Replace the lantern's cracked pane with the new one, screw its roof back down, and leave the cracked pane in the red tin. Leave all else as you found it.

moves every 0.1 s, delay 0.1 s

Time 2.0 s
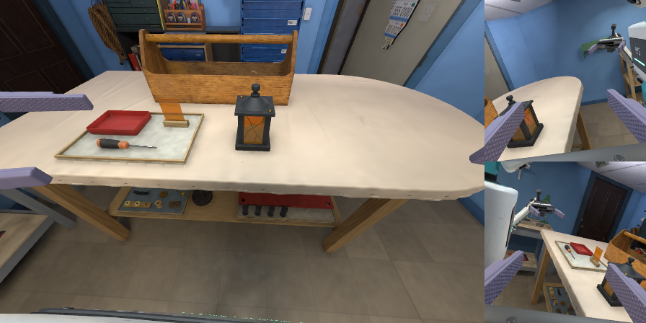C546 R563535269408507538536485592128e609597211 L441534296598507518517514402128e382588238

hold
R500497500 L500497500
R500491500e500491500 L500491500e500491500
R500485500e498485499 L500485500e501485499
R500486500e498485499 L500485500e501484499
R500492500e499491499 L500492500e501491499
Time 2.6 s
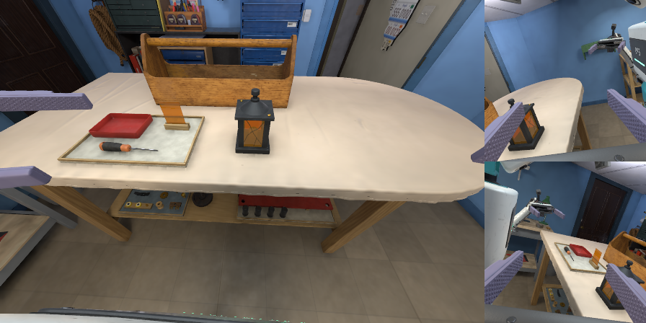C546 R563535268408507538536485592128e609597212 L441533296598507518517514402128e382589238

hold
hold
hold
hold
R503499505498502499500 L496500504499500502500
R508498511496505497500 L492501510498501506500
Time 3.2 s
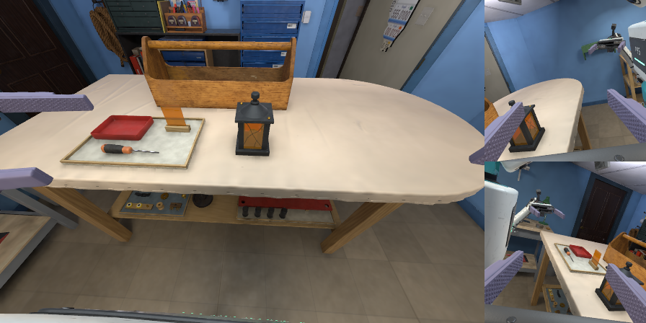C546 R563535269408508538537486592128e609596211 L441534297598508518517514402128e381587238

R515497521494509495500 L486504518497503511500
R520497529491512493500 L481506525496504515500
R522497532490514493500 L478506528496503516500
R522496531490514493500 L478505527496503517500
R520496527491512493500 L480504525496503515500
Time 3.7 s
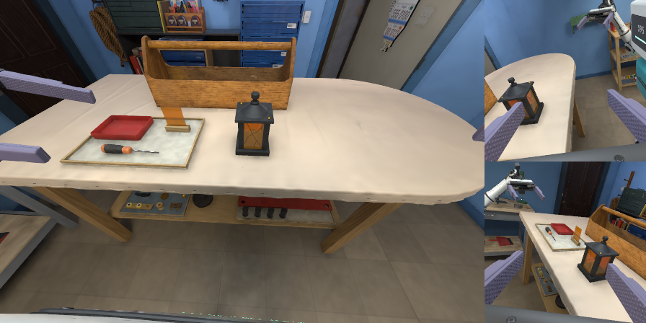C546 R572534282418524553553494585128e620586211 L432536308594531511508511401128e371569245

R516497522493510494500 L483504520497501512500
R513498517495508496500 L485504516498500510500e499477515
R512498515495508496500 L487503515498501509500e505490524
R512498516495508496500 L488503516498502508500
R513498517495507496500 L488503516498501509500
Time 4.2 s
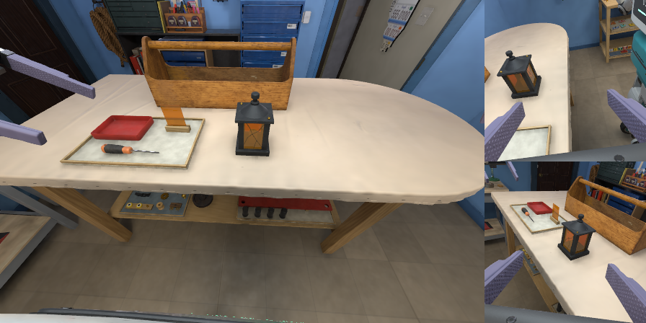C546 R580532293431539561566498575128e629572212 L423538318586551505502506400128e367549253

R513498516495507496500 L488502515498501509500
R513498516495508496500 L488502515498502509500e509485524
R513498516495508496500 L488502515497502509500e504474513
R512499514495507496500 L489502513498501509500e500470506
R509499511496506497500e504490502 L490502510499501507500e500473501
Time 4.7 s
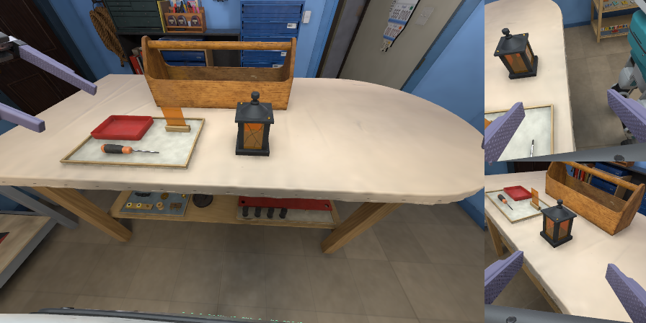C546 R588531302443550566576500565128e634560214 L417539326577564499498501400128e372543267

R505499507e503490500 L493501506500500504500e499483500
R502499503 Le499494499
hold
hold
hold
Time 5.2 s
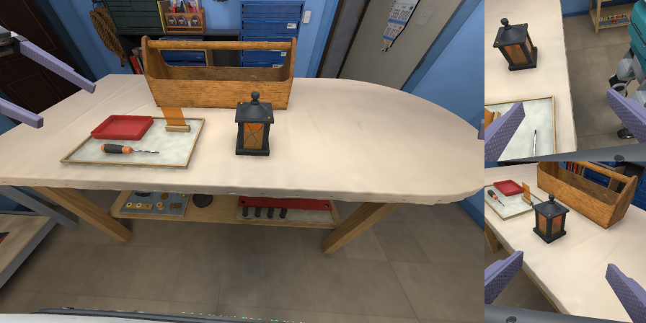C546 R590531304447553566578500562128e635555214 L414540328573568498497501400128e372535267

B501500506
B504500517
B508500532
L498501501 B511500545
R499500502 B514501556
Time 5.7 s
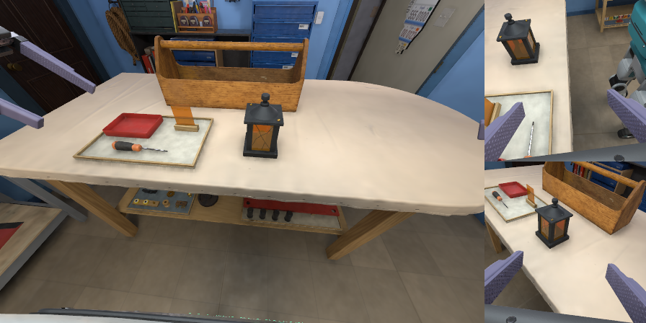C546 R590531304447553567578500562128e635555214 L414540328573568498497501400128e372535267

L499500499 B516501564
B517501570
R499500500 B517501573
B517501572
B516501569
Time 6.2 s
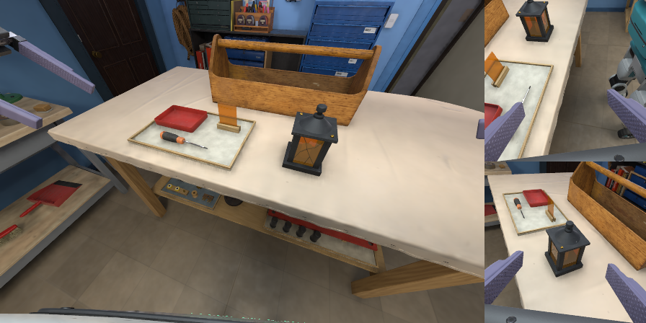C546 R589531305447553566578500562128e635554214 L414540328573568499497501400128e372535266

B515501562
B513501552
B510501541
R501500499 B506500528
L501500500 B503500513
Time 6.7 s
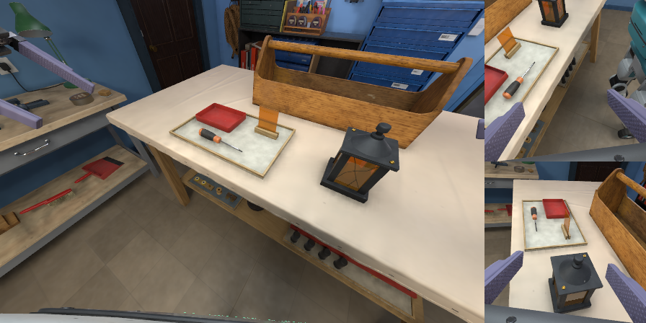C546 R589531305447553566578500562128e636554212 L414540328573568499497501400128e372535267

R502500498 B503500497
B509500481
L501500501 B518499465
R501501502 L502501503 B526499451
R502501502 B531499440
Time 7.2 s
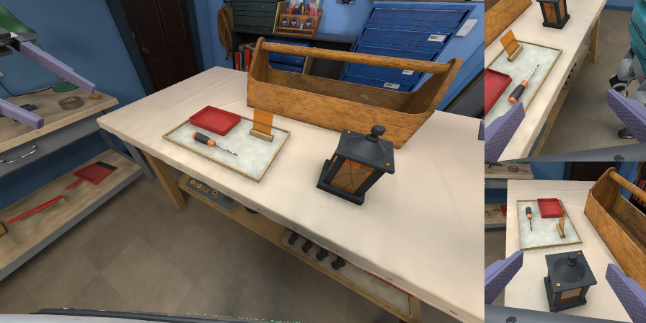C546 R590531304447553567578500562128e635555216 L414540328573568499497501400128e371535263

L501500501 B534498434
R500500499 B535498432
L501500501 B533498436
R500500500500501499500 B529498443
L500499499500500500500 B523499455
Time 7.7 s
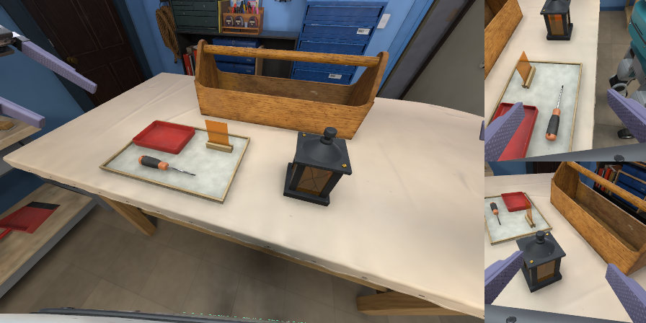C546 R590531304447553567578500562128e635555215 L415540328573568498497500400128e371535263

R500499499500500500500 L500499498 B515499470
L498500498 B506500486
R498500499
R498500499 L498499498
hold
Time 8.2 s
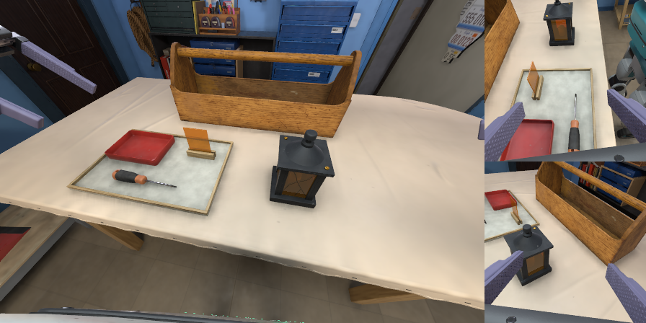C546 R589531304448553567579500562128e635555214 L414540328573568498497500400128e372535268

hold
L501500500
hold
hold
hold
L500507500500501500460
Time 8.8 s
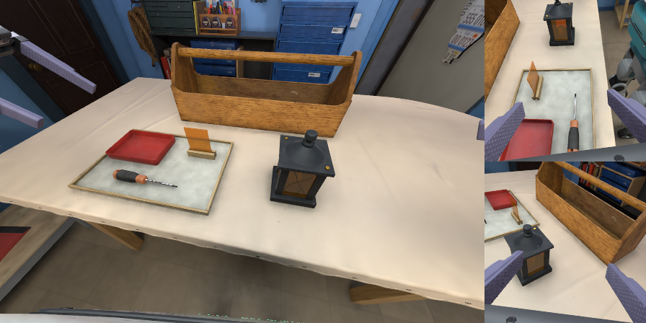C546 R590531304448553567579500562128e635555214 L414540328573568498497500400128e372535267

L500515500500502500460
L501527500500503501460
L501538500500504501500
L501546500500505501460
L501549500500505501460
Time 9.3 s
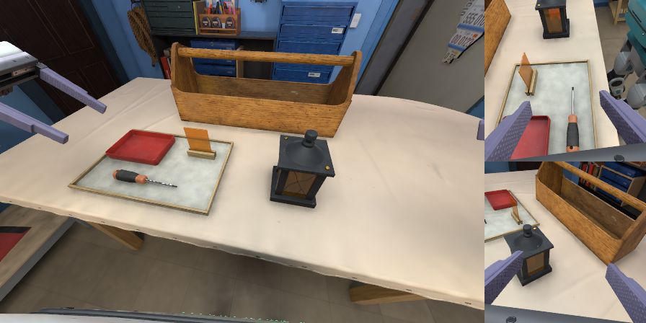C546 R590531304448553567579500562128e635555214 L415553328572569494492500400094e371539265

L501550500500505501465
L501550500500505501500
L501548501500505501500
L501543501500504502500
L501531500500503501500
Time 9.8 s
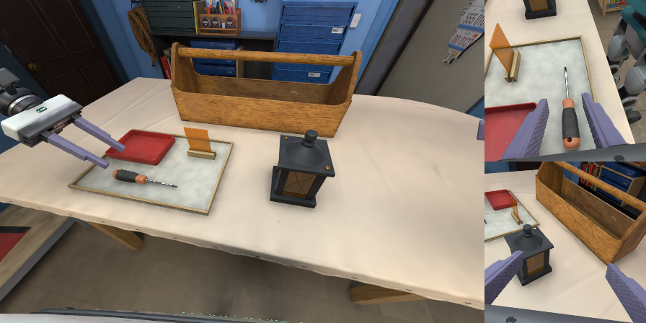C546 R590531304448553567579500562128e635555214 L415580328570570487482500402052e370546263

L500519500500502501500
L499509500
hold
hold
hold
hold
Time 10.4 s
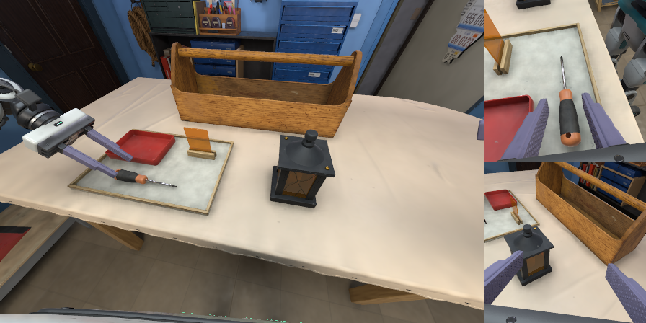C546 R590531304448553567579500562128e635555214 L415588328569571485480500402052e371548263

L504503500
L508507499
L514514497
L519519496
L521521495
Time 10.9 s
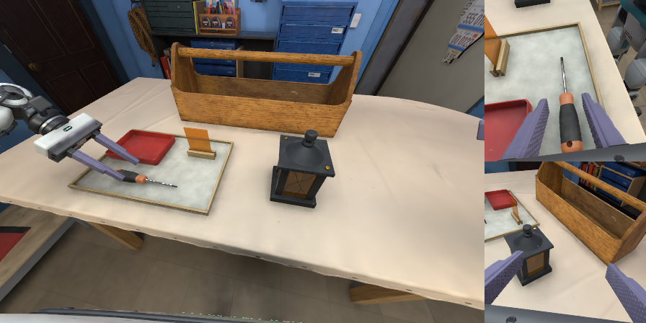C546 R590531304448553567579500562128e635555214 L420592327569571485480500402052e371549263

L519519496
L513514497e499500497
L508509498
hold
L502501500
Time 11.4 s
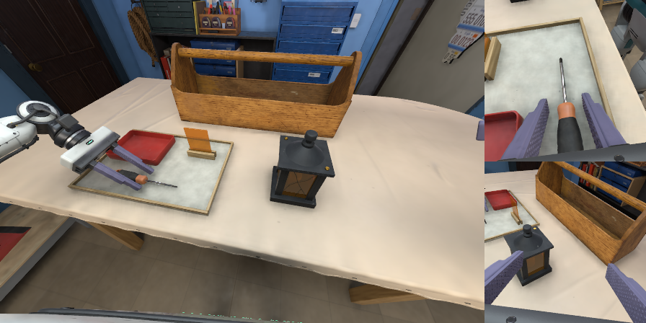C546 R590531304448553567579500562128e635555214 L428600326569571485480499402052e370551261

hold
L500500500
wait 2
L500500500500500500460
L500500500500500500460
L500500500500500500460
L500500500500500500460
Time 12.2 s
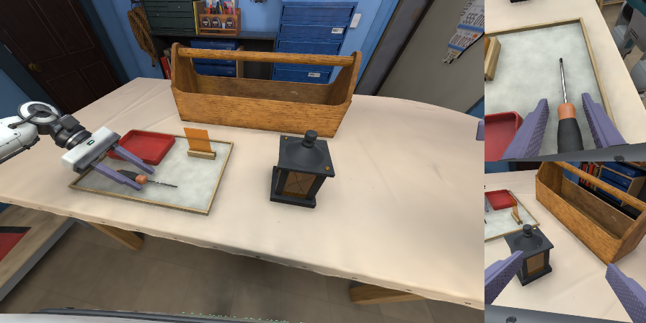C546 R590531304448553567579500562128e635555214 L428600326569571485480500402039e370551261

L500500500500500500471
hold
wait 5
Re499506508
Re499509513
Re499509512
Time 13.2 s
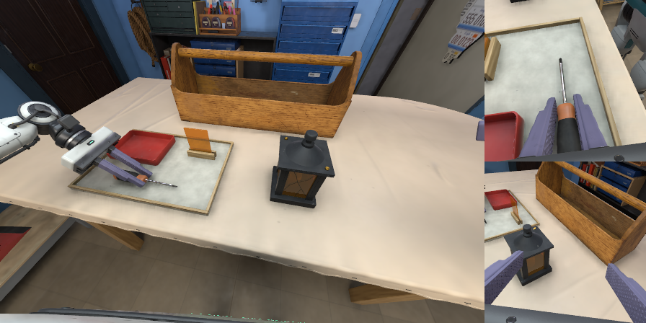C546 R590531304448553567579500562128e635556216 L428600326569571485480500402026e370551261

Re498509513
Re497510516
Re497510517
Re496511518
Re495511520
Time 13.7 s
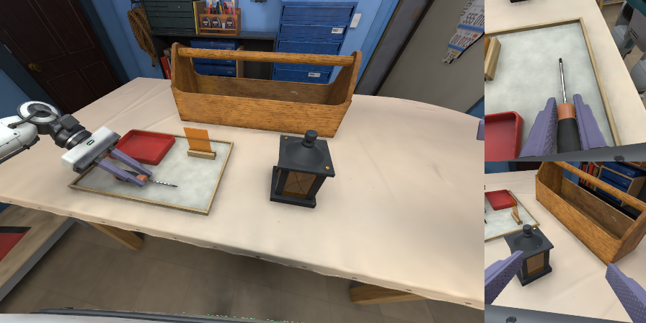C546 R590531304448553567579500562128e633562226 L428600326569571485480500402026e370551261

Re495509520
Re494509521
Re493509523
R500500500500500500460e491509525
R497500501500501500460e493506519 L500495500
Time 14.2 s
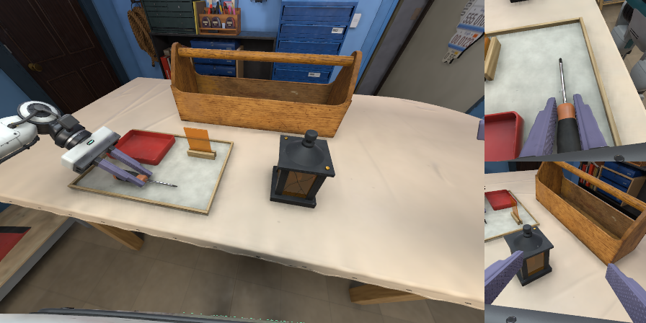C546 R590531304448553567579500562128e630567238 L428600326569571485480500402026e370551261

R493500503500501499460 L500487500
R486499506501503498500 L500473500
R478498509502505498460 L500459500
R471498513503507497468 L503451501500498500500
R467497515503507496500 L509449504499496500500
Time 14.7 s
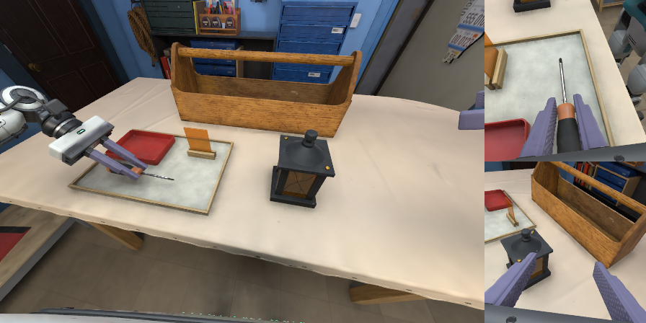C546 R582531308453553571582497557076e631564240 L428586326569571486480500402026e370547262

R466496514503507497500 L518455507497492500500
R468497514503507498500e509468499 L527464511495487500500
R470498513503506498500e503472512 L531472514495483500500
R471497513503506498500e495482532 L534479515494482500500
R471496513503506498500e486488548 L536483516494481500500
